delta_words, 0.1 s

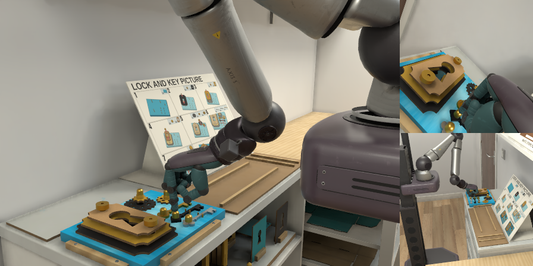R -45 297 692, -23 97 8, -92 -24 30, 0, tips 21 44 80, 18 48 125, 6 43 74, -10 40 66, -23 39 60. Base. Camera 346, 0 22 98, 100 0 0

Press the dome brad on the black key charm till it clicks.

R right 1 down 17 near 1 tipaway 0t500500500i499500500m500500501r500500500l500500500 B500500500
